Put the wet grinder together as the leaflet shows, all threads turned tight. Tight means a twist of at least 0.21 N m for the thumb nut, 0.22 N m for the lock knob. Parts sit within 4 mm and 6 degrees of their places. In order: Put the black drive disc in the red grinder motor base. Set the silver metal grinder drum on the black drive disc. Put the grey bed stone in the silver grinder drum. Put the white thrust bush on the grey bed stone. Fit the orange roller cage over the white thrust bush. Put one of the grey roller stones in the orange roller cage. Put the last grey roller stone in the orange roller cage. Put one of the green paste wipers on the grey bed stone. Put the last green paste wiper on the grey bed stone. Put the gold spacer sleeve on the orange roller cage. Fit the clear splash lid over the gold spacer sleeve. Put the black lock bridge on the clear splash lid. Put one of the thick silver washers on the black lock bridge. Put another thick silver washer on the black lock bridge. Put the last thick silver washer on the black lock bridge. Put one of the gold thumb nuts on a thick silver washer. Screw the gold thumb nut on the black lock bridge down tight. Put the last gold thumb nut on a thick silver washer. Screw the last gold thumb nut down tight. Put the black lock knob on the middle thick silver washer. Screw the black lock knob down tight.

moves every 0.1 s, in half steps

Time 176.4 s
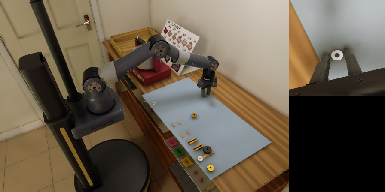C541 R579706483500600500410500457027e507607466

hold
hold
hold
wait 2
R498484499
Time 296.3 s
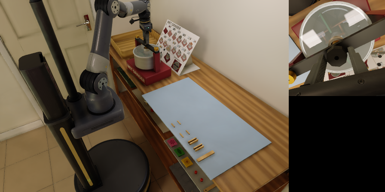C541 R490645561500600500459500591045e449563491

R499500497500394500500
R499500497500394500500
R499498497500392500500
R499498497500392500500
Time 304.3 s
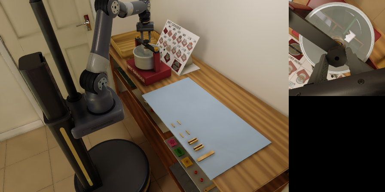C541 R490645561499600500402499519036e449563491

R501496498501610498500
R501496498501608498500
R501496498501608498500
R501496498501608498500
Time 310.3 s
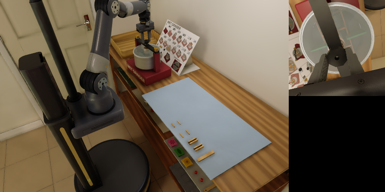C541 R490645561500600499408499462036e449563491

R500498500501608498500
R501498498503606499500
R501498498503606499500
R501498498501606498500
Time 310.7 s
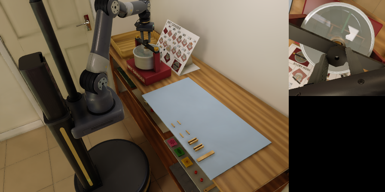C541 R490645561499600500408499540036e449563491

R501498498501606498500
R501498498501608498500
R503498499501606498500
R503498499501606498500
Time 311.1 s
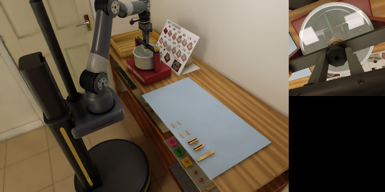C541 R490645561499600500465500594036e449563491

R503496499500608500500
R502496497500606500500
R502496497499606497500
R502496497499606497500
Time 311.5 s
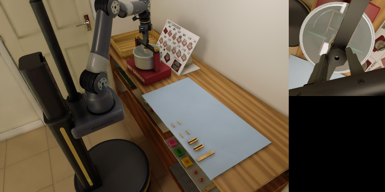C541 R490645561500600500543500590036e449563491

R502496497500608500500
R501496498502612501490
R500498500500612500490
R500498500500606500490
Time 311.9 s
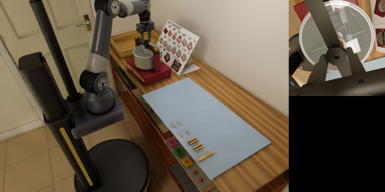C541 R490645561500600499594501533038e449563491

R500498500501588498462
R501498498501564498500
R501498498500536500500
hold
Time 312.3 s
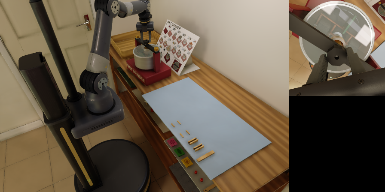C541 R490645561500600500599500486039e449563491

hold
hold
hold
R501498498501502498512
hold
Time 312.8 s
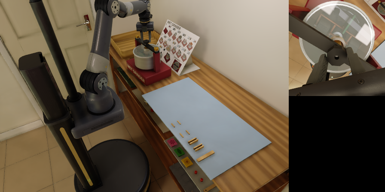C541 R490645562500600500599500485044e449563491

hold
hold
hold
hold
R499486497
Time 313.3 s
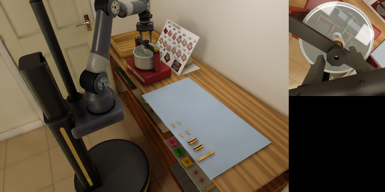C541 R490645561500600500599500484051e449563491

R498468496
R496446492
R490432483500500500509
R475438461
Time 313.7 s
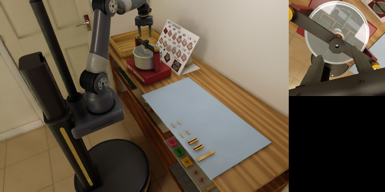C541 R489633559500600500599500485060e447561488

R461450440500500500513
R453462427
R450470425499500502509
R450476427
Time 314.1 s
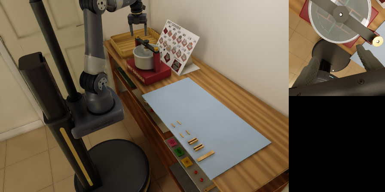C541 R479626544500600500599500484077e438553474

R456478434500500500503
R467484449
R479490467
R490494483499500502500
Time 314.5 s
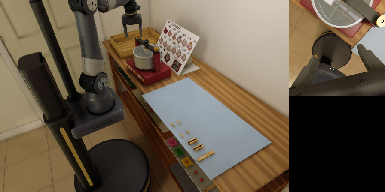C541 R472623535500600500599500485080e431550462

hold
R501500498
hold
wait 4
R500500500
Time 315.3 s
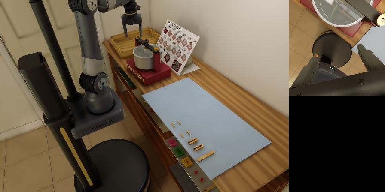C541 R472623535500600500599500485080e431549462

hold
hold
hold
hold
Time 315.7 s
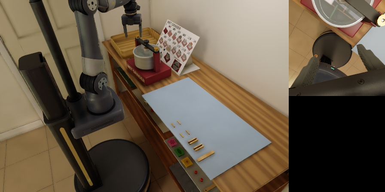C541 R472623535500600500599500485080e431550462

hold
hold
hold
hold
